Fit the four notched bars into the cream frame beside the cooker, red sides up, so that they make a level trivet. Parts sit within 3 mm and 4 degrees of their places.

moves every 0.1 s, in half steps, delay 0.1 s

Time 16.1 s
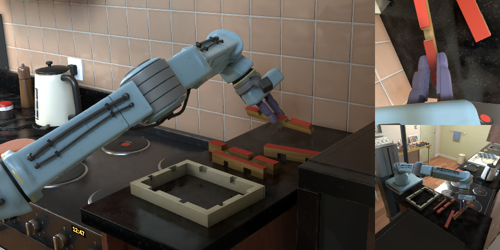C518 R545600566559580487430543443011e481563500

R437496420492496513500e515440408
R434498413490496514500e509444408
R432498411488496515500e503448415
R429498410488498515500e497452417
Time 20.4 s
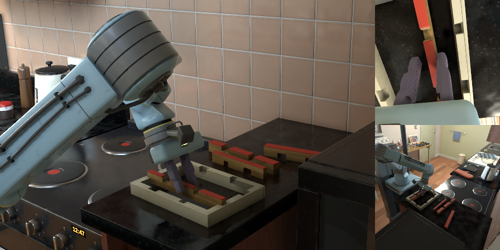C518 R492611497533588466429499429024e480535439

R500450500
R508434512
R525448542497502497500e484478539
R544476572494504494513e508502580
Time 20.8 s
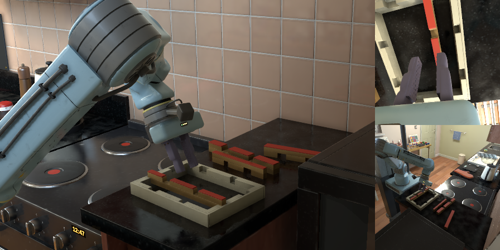C518 R493600499534588466429500429024e474530438

R554498589491504492500e515516600
R551504588493504492500e514524603
R552506590493504492500e510530604
R554508591491504492500e507534607
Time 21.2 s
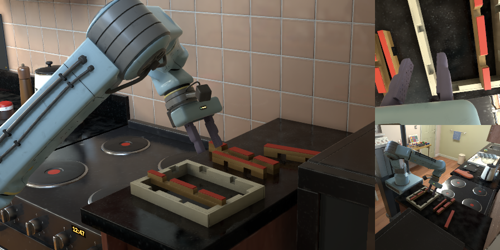C518 R504599518536584460427499432037e477532458

R554508589490504491500e501538608
R553512588492504490500e498544604
R549522581496502493500e498550594
R540530567496502495500e499552578
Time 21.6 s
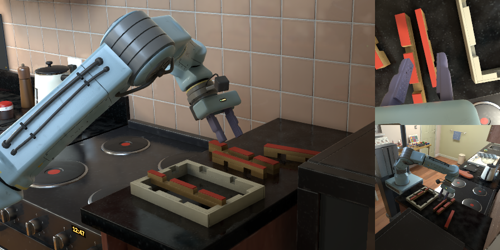C518 R515601537540579454425500434037e477540481

R526530546e502544554
R515524526
R507512508
hold
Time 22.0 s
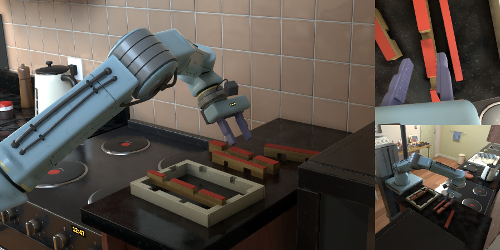C518 R520606546540578453424500435037e477549493

hold
hold
R503510497
R506520494
R508530493
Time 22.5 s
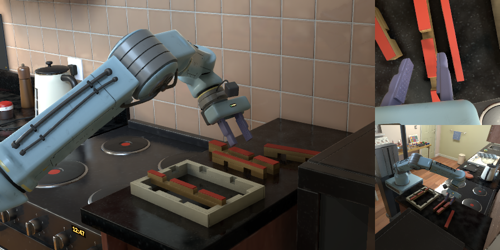C518 R520607545541578453424500435037e478550493

R509532495
R508530497
R504524501
hold
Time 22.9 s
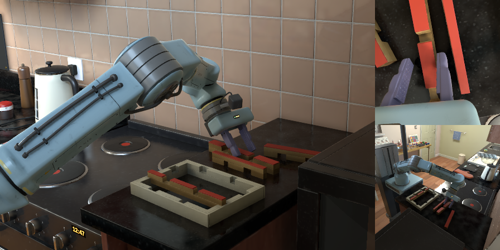C518 R522614544540578453424500435037e480553493

R501504502
R500500500500500500463
hold
hold
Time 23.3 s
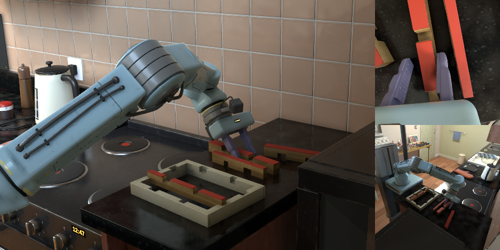C518 R522615545541578453424500435037e480554493

hold
hold
hold
hold
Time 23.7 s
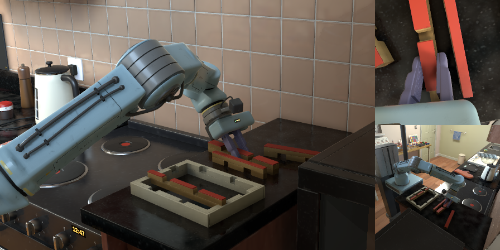C518 R522615545540578453424500435019e480554493

hold
R499488498
R497472497
R494448494e490472489
R487432486e487460479
R475438458500498500500
